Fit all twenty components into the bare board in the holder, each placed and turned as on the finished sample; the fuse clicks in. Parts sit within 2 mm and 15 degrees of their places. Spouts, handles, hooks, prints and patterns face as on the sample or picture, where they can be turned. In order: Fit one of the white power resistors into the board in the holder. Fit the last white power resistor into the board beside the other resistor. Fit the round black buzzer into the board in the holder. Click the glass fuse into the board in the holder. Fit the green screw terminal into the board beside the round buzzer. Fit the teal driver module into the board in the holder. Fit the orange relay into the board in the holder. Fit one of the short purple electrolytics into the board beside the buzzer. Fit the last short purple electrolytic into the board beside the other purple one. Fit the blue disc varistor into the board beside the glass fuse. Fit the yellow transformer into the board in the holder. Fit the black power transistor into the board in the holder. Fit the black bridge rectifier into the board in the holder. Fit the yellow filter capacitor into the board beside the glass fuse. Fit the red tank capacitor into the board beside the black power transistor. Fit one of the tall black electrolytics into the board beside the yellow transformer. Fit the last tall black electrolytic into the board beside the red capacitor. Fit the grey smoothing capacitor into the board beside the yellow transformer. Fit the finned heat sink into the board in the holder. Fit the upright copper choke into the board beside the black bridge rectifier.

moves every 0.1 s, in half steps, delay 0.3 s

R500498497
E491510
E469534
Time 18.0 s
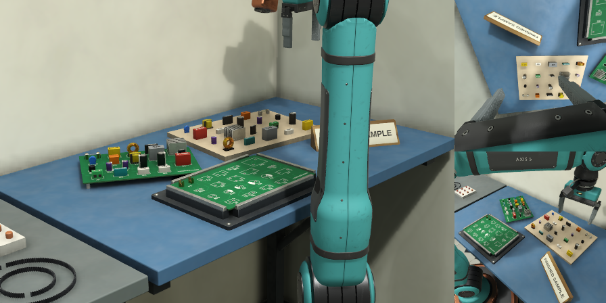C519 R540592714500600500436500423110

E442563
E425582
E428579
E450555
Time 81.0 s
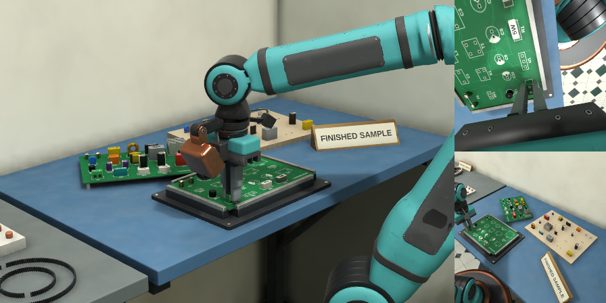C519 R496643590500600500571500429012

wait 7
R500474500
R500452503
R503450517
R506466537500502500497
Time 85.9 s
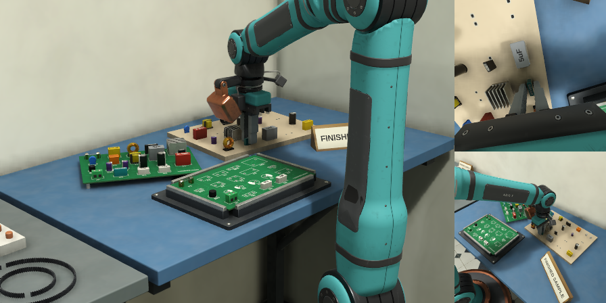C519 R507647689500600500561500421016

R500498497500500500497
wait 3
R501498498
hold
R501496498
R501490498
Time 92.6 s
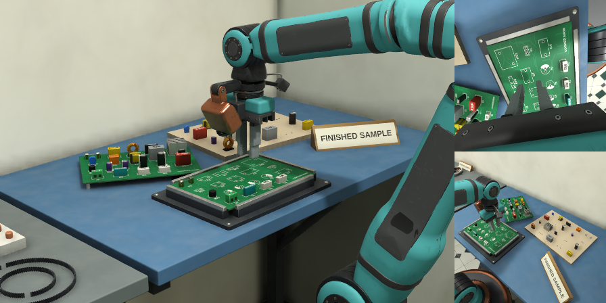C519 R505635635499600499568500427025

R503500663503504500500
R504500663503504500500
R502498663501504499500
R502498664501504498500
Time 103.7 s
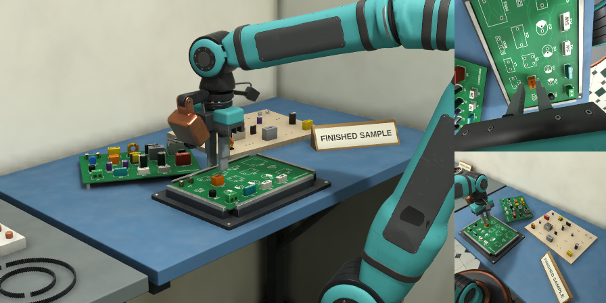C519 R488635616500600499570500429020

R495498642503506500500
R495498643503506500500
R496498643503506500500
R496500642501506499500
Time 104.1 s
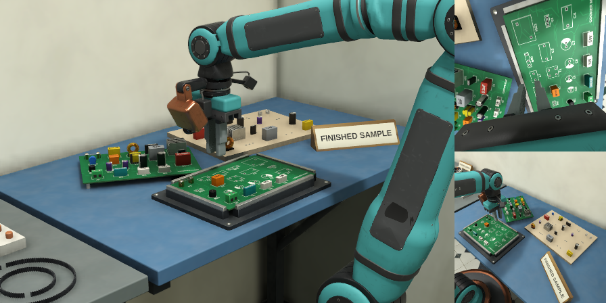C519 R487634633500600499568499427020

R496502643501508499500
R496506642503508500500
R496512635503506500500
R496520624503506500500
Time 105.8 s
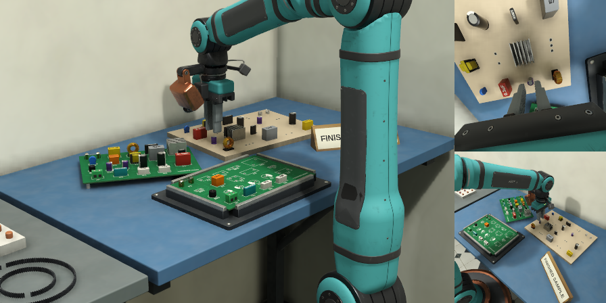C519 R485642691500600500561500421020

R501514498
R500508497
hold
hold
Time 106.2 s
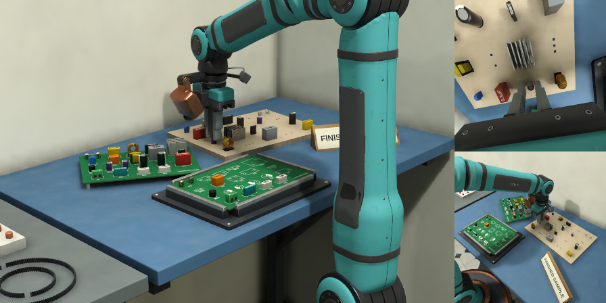C519 R485646691500600500561500421020

R501498498500500500489
hold
hold
hold
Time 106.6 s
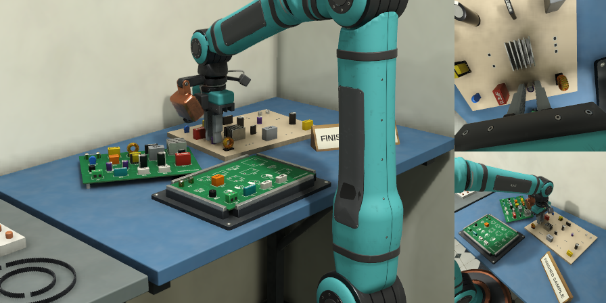C519 R485647691500600500561500421016

R501498498500500500496
hold
hold
hold
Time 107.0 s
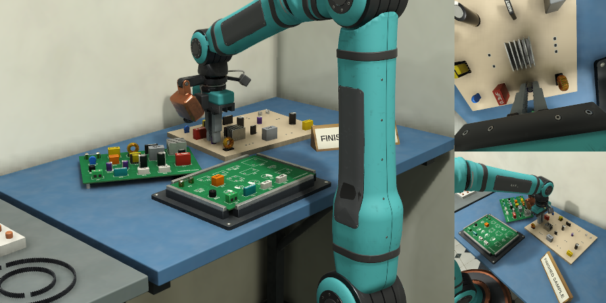C519 R485647691500600500561500421012

R501492498
R501482498
R501462498
R501446496
R501436478
R503436457500498500500
R508450420
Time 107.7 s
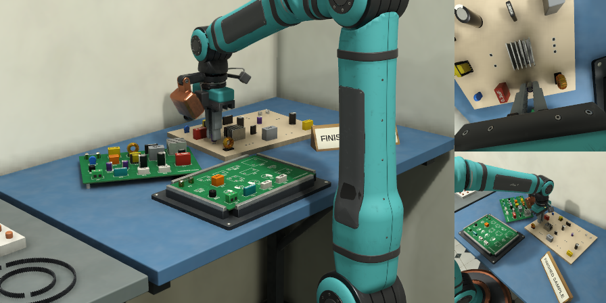C519 R485643691500600500561500421012

R513466389500496500500
R514482361500494500500
R516490347500492500500
R516496340500492500500
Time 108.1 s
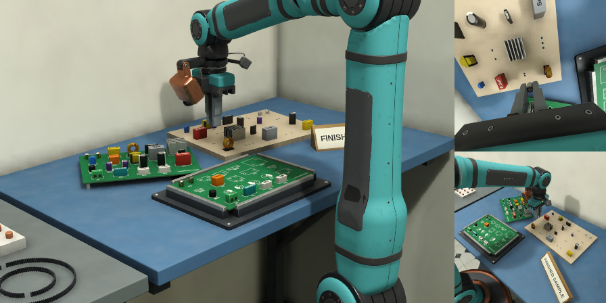C519 R486634683500600500562500421012

R516498339
R517498338497494500500
R518498338497494500500
R517500337497492500500
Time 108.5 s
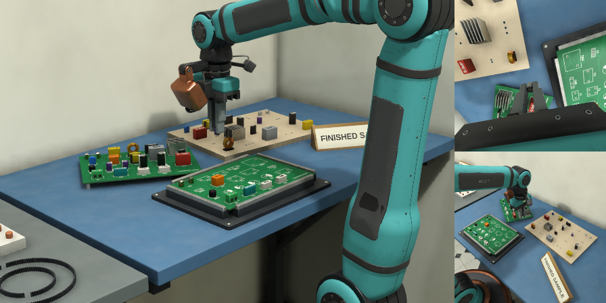C519 R488632657500600501565501424012

R517504340499492501500
R516508346
R515512358499494501500
R514514386
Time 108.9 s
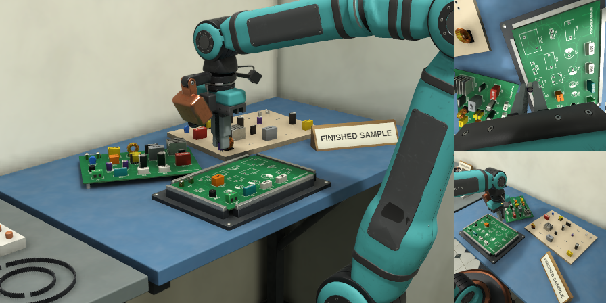C519 R491633629500600501568500427012

R510514418497496500500
R505510452
hold
hold
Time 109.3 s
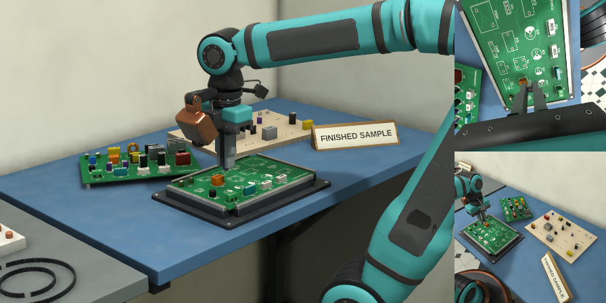C519 R494635607500600501570501429012

hold
hold
R500508500
R500518500
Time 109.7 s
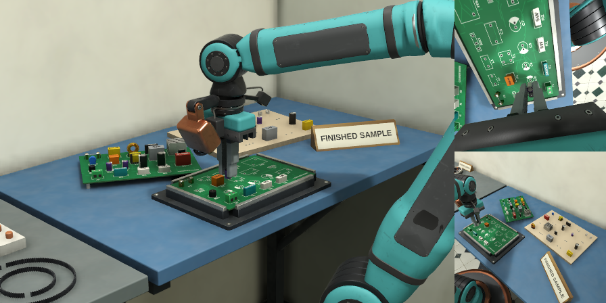C519 R494636602500600500571500429012

R500524500
R499524499
R499520499
R501518499
R501514499
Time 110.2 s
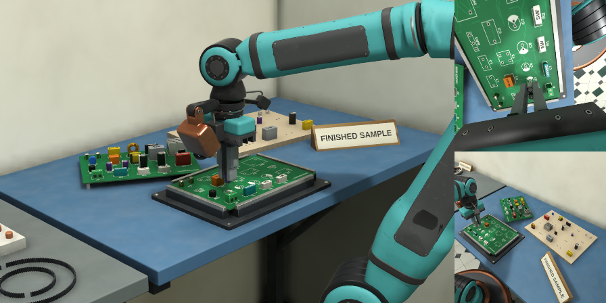C519 R494639603500600500571500429012

R501512499
R500508500
R500506500
hold
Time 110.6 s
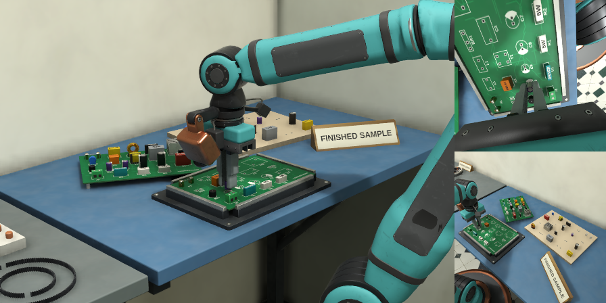C519 R494642602500600500571500429012

hold
hold
R500500500500500500510
R500500500500500500506
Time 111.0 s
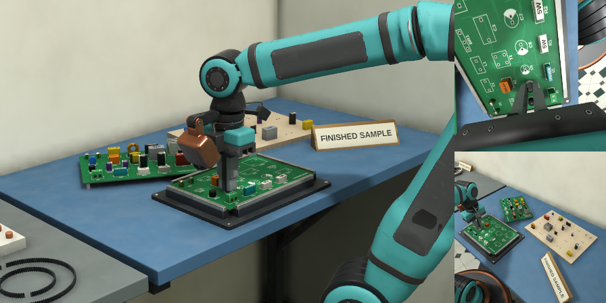C519 R494643603500600500571500429012

hold
hold
hold
hold
R501474499
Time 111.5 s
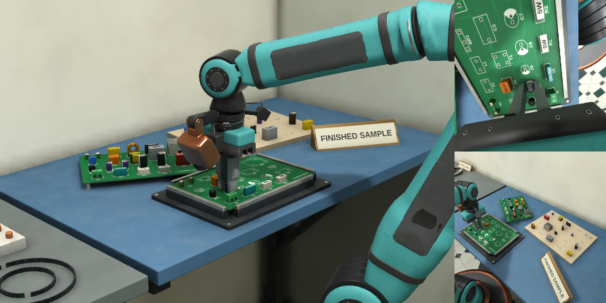C519 R494643603500600500571500429018

R501452501
R503448517
R507466538500500500503
R513480572500502500500
R517488599
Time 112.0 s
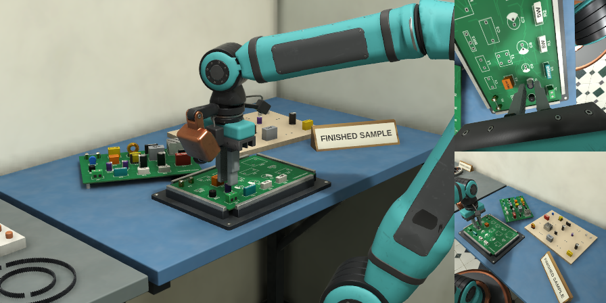C519 R494639603500600500571500429018

R520492622500504500500
R521496633501504499500
R524498641501504499500
R525500649501504499500
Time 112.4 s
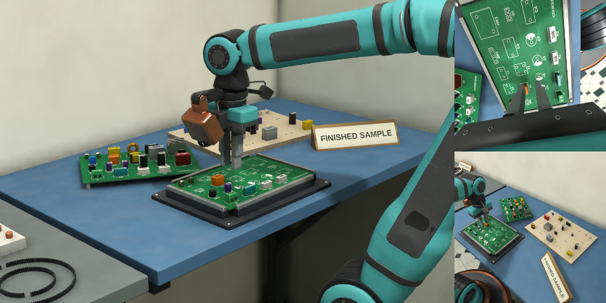C519 R496635618499600499570500429021

R526500658501506499500
R529500662
R529500663504504498500
R530500663504504498500
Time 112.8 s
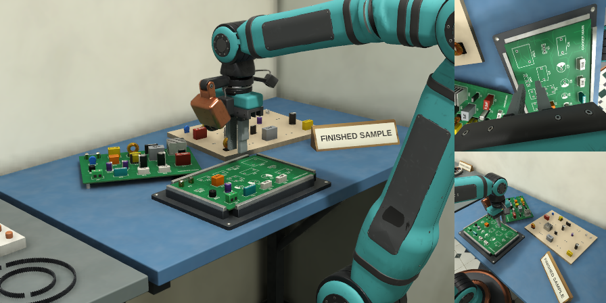C519 R500635643499600499568499427021

R530500661503506500500
R528500661
R528500663501504498500
R528498664501504498500
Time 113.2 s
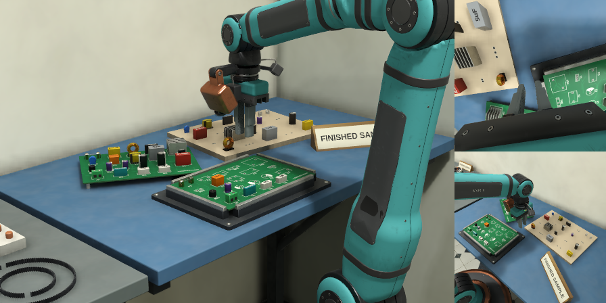C519 R505635671499600499566500425021

R527500662501506498500
R527504661
R526510657503504500500
R527516648503504500500
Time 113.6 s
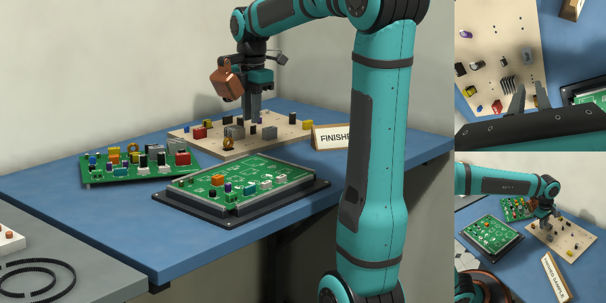C519 R509635699499600499564500423021

R522520626
R517520598501504498500
R509516563
hold
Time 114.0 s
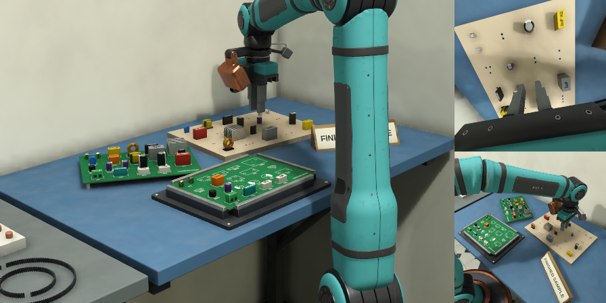C519 R514637724499600499562500421021

R501502508
hold
hold
hold
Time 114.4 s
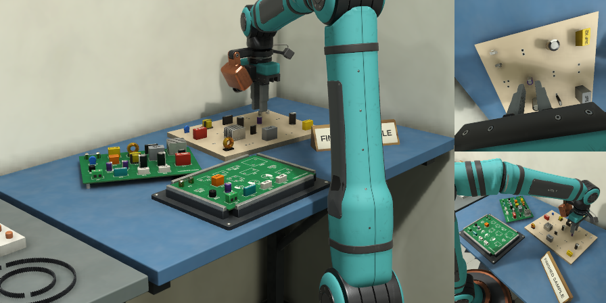C519 R515640732500600499561500421021

R498510499
R498520499
R500528497
R500526497
R500520497
R500516497
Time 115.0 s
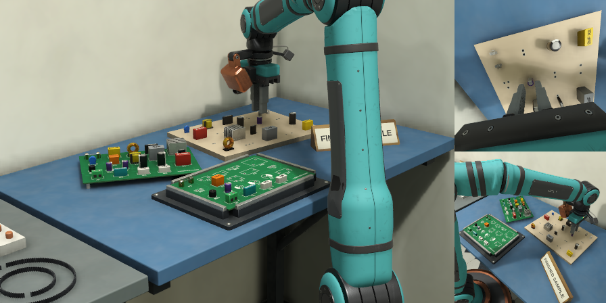C519 R515642732500600500561500421021

R501512498
R501508498
hold
R500500497
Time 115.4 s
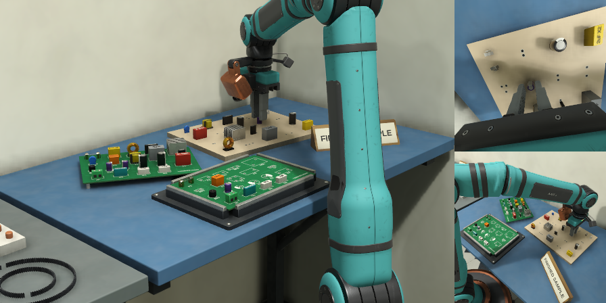C519 R514646732500600500561500421021

R500498497500500500488
hold
hold
hold
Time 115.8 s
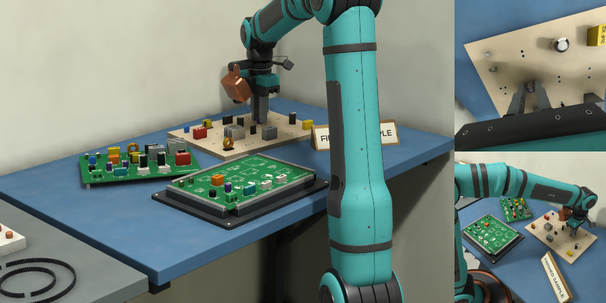C519 R515647732500600500561500421021

hold
R500496497502500501496
hold
hold
hold
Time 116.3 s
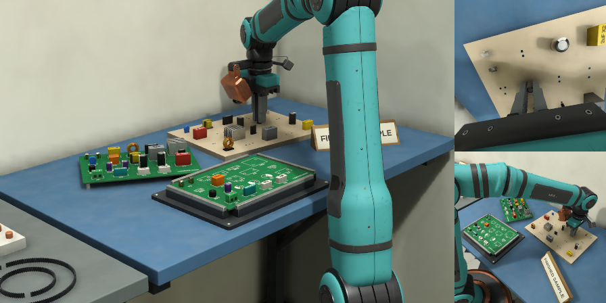C519 R515647732500600499561500421012

hold
hold
hold
R501496496
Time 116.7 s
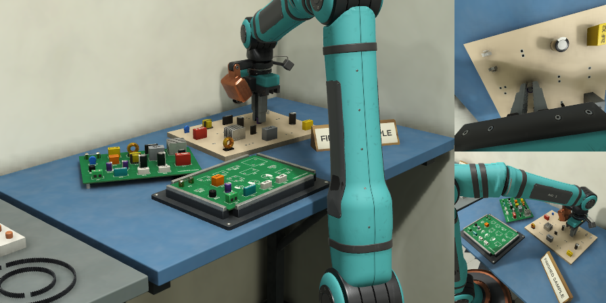C519 R514647732499600500561500421012

hold
hold
hold
hold
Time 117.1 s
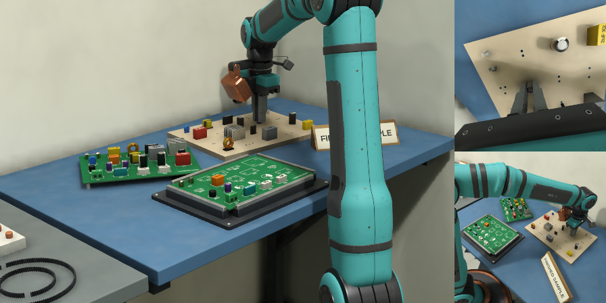C519 R515647732499600500561500421012

hold
R501490498
R501482498
R500462497
R499446494
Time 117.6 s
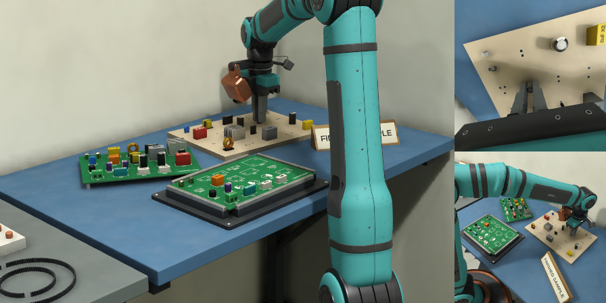C519 R515647732499600500561500421012

R498434486501508498500
R496434472501518498500
R495450446498536499500
R491466425500550500500
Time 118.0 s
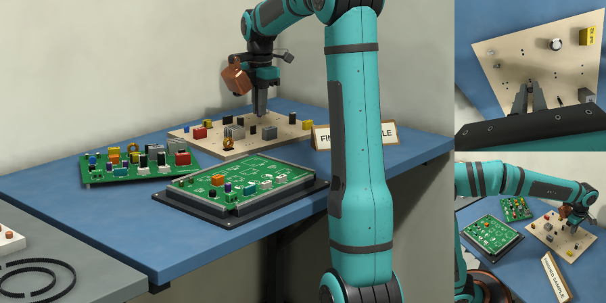C519 R515639732499600500560500420012

R490482407500564500500
R488490397500570500500
R487496392500574500500
R488498393499574502500
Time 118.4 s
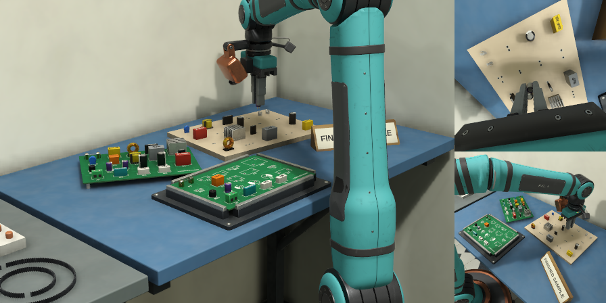C519 R513633721500600500537500407012

R489498393500574502500
R487496391500574500500
R487496391500576500500
R487496391500576500500
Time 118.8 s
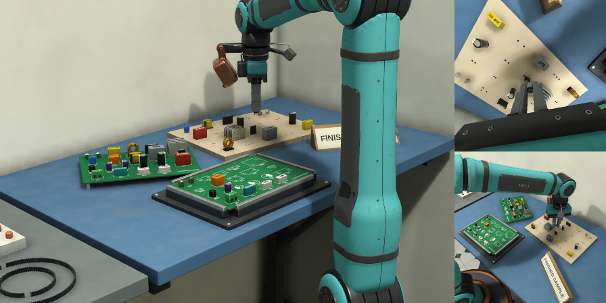C519 R511632703500600500494500400012

R488498391500576500500
R489498392500574500500
R487498392498574501500
R488498392500574503500
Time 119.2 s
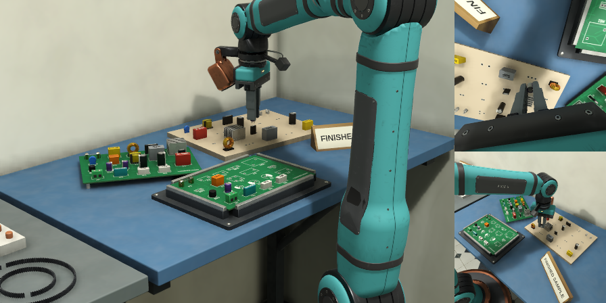C519 R509632684500600500451501413012

R488498392499576501500
R489498392500576500500
R488498392500576500500
R489498394500574500500
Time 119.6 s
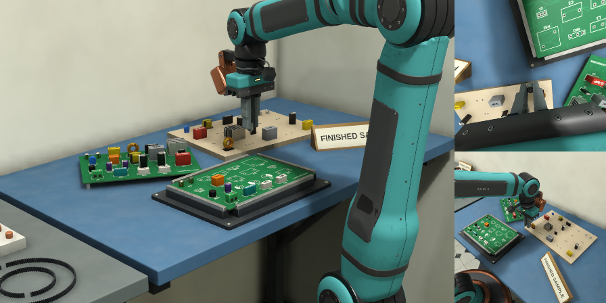C519 R506632666500600500418500443012

R489498392499574502500
R488498393499576502500
R489498393500576502500
R489498393498576500500
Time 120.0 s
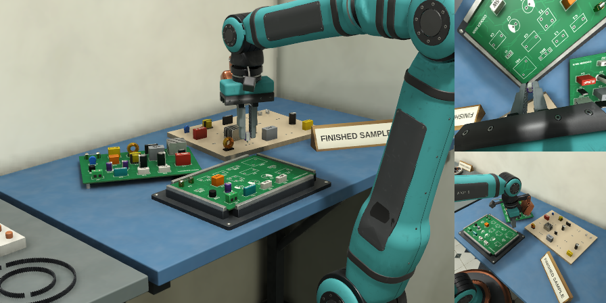C519 R504632647500600501401501484012

R489500393498574500500
R489502394498574500500
R488506397498572501500
R489510407498566501500
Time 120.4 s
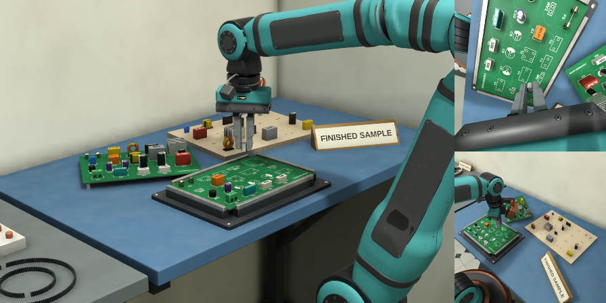C519 R502632629500600501404500529012

R490514425498552501500
R494514446498538501500
R496508470498522501500
R498504486
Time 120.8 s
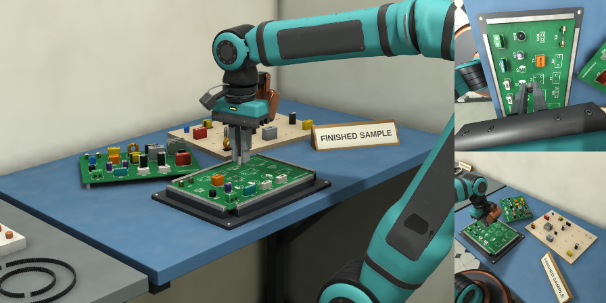C519 R500634613500600501423500563012

hold
hold
hold
hold
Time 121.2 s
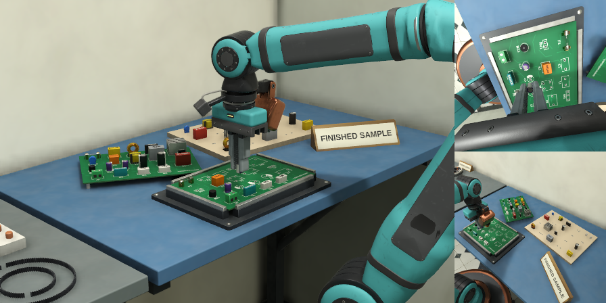C519 R500635609500600500429500571012

hold
R500500500
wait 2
R500510500
R500518500
R500524500
R500524500
R500522500
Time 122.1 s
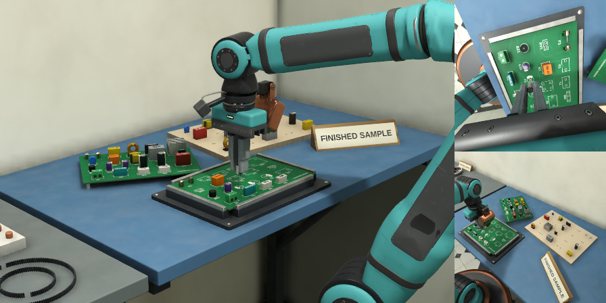C519 R500637609500600500429500571012

R500518500
R500514500
R500510500
R501508499
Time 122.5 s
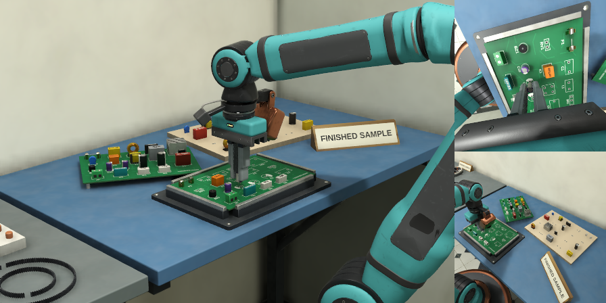C519 R500641609500600500429500571012

R501506499
hold
R500502500
R500500500
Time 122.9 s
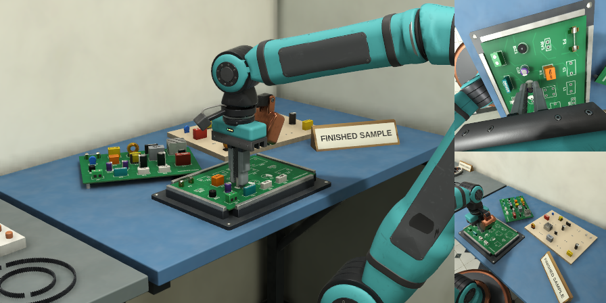C519 R500643609500600500429500571012

hold
hold
R500498500500500500510
R500498500500500500506
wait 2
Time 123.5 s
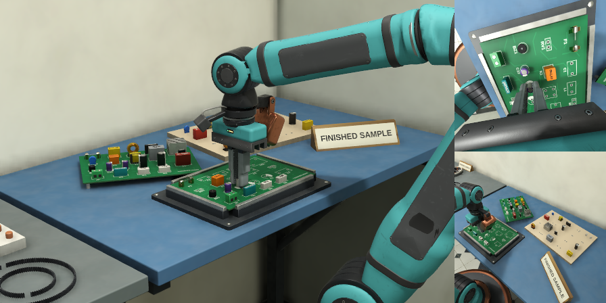C519 R500643609500600500429500571012

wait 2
R501474499
R499452501
R496450516
R489466537500502500496
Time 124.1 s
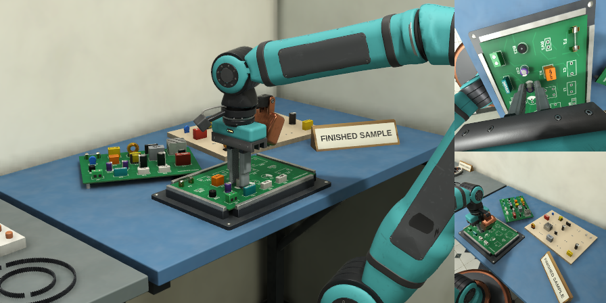C519 R500643609500600500429500571018

R479480569
R470488598500504500500
R462492623501504499500
R459496636501506499500
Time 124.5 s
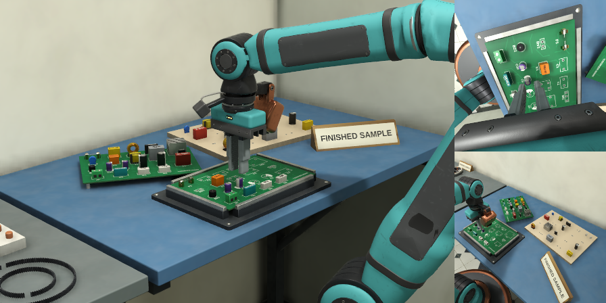C519 R499636613500600500429500571014

R456498644
R457500647501506501500
R456500646501506501500
R457500646503506500500
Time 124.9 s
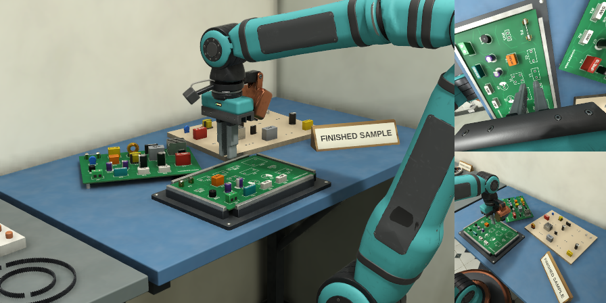C519 R492635633500600499431501573014

R456498647503506500500
R456498646
R457498646502506501500
R456500645
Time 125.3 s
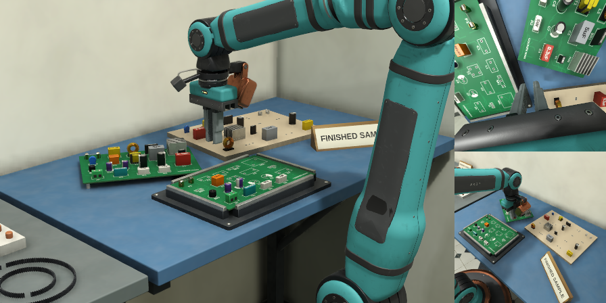C519 R484635658500600499434501575014

R455502645501506498500
R456506643501506498500
R457512636
R462518626502504501500
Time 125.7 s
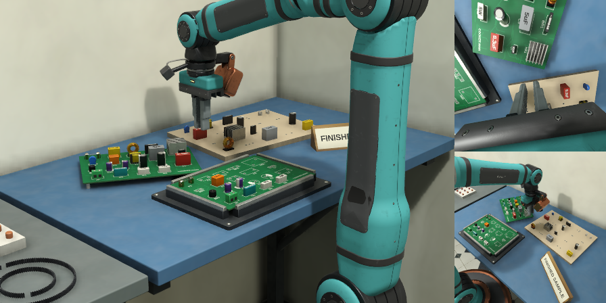C519 R477635684500600499436500577014

R468520600502504501500
R478520572
R488512539
R495504516
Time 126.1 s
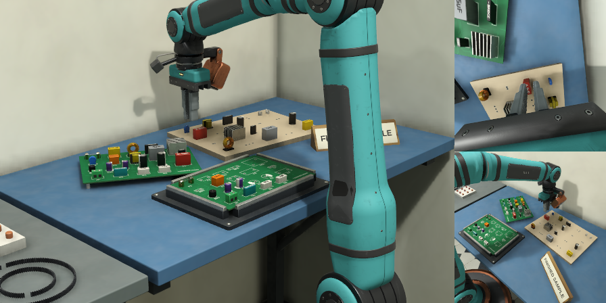C519 R469637707500600499438501578014

hold
hold
hold
hold
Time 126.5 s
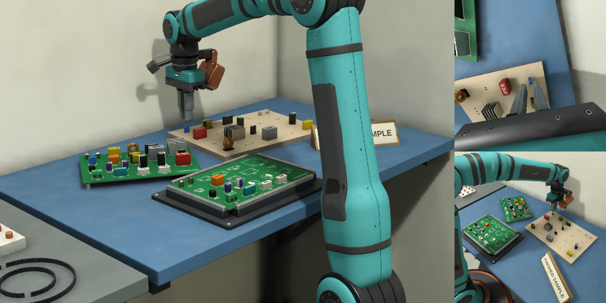C519 R467640714500600500439500579014

hold
R501496496
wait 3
R500510497
R500522497
